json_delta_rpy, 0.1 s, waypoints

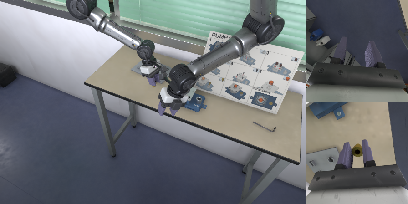R 4 -75 80, -1 29 -96, 100 4 0, 24. L 163 127 149, 20 -19 -96, -81 53 -27, 42. Base. Camera 624 460 798, -51 -45 -73, -66 75 0

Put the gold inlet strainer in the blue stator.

{"right": {"position": {"x": -12.3, "y": 29.1, "z": 30.0}, "rotation": {"roll": 0.0, "pitch": 0.1, "yaw": -0.1}, "grip": 0.00}, "left": {"position": {"x": 0.1, "y": 0.4, "z": -0.1}, "rotation": {"roll": 0.2, "pitch": 0.3, "yaw": 0.0}}, "base": {"forward": 0.1, "left": 0.0, "turn_left": 0.1}}
